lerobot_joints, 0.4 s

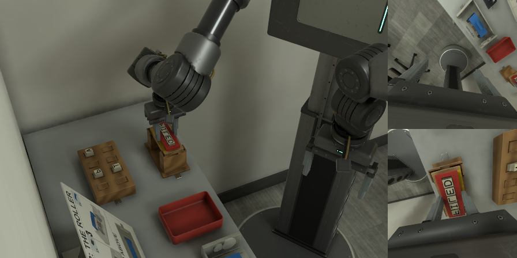R joints 64 -6 129 117 63 -41 104, 240 -408 880, 0 0 -100, 83 -56 0, 43. L joints 99 14 -108 130 -72 -3 -156, 371 112 1120, 0 0 -100, 0 -100 0, 110. Torso joints 944. Base. Camera 1111 214 1905, -62 -38 -68, -53 85 2
{"right_j1.pos": 64.1, "right_j2.pos": -5.6, "right_j3.pos": 129.0, "right_j4.pos": 116.6, "right_j5.pos": 63.2, "right_j6.pos": -40.9, "right_j7.pos": 104.0, "right_grip.pos": 39, "left_j1.pos": 98.9, "left_j2.pos": 14.0, "left_j3.pos": -108.0, "left_j4.pos": 130.2, "left_j5.pos": -72.4, "left_j6.pos": -3.4, "left_j7.pos": -155.6, "left_grip.pos": 100, "t1.pos": 944.3, "forward.pos": 0.0, "left.pos": 0.0, "turn_left.pos": 0.0}

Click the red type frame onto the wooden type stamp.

{"right_j1.pos": 62.7, "right_j2.pos": -5.8, "right_j3.pos": 129.2, "right_j4.pos": 113.9, "right_j5.pos": 61.6, "right_j6.pos": -40.9, "right_j7.pos": 107.0, "right_grip.pos": 30, "left_j1.pos": 98.9, "left_j2.pos": 13.6, "left_j3.pos": -107.9, "left_j4.pos": 129.7, "left_j5.pos": -72.4, "left_j6.pos": -3.1, "left_j7.pos": -155.7, "left_grip.pos": 100, "t1.pos": 943.7, "forward.pos": -0.3, "left.pos": 0.0, "turn_left.pos": 0.0}
